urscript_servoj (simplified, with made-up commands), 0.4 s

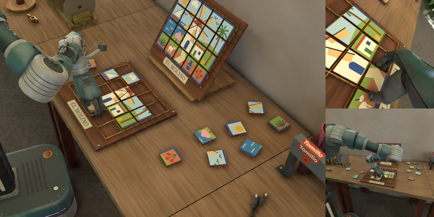R joints 51 60 -94 122 37 -95 152, 350 -250 857, -2 15 -99, 17 -97 -15, 60, tips 15 9 124, 24 84 125, 7 84 125, -10 43 56, -22 42 51. Torso joints 808. Base. Camera 203 -1277 1848, 27 65 -71, 93 -37 1
servoj([0.8823, 1.0485, -1.6428, 2.1297, 0.6455, -1.6510, 2.6494])
rq_move(95)
set_thumb([0.015, 0.009, 0.124])
set_index([0.024, 0.084, 0.125])
set_middle([0.007, 0.084, 0.125])
set_ring([-0.010, 0.043, 0.056])
set_little([-0.022, 0.042, 0.051])
set_torso([0.808])
set_base([0.000, 0.000, 0.0000])

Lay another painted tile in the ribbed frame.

servoj([0.9235, 0.9958, -1.6510, 2.2122, 0.6014, -1.7502, 2.5738])
rq_move(66)
set_thumb([0.015, 0.003, 0.124])
set_index([0.024, 0.089, 0.125])
set_middle([0.007, 0.089, 0.125])
set_ring([-0.010, 0.041, 0.063])
set_little([-0.021, 0.039, 0.057])
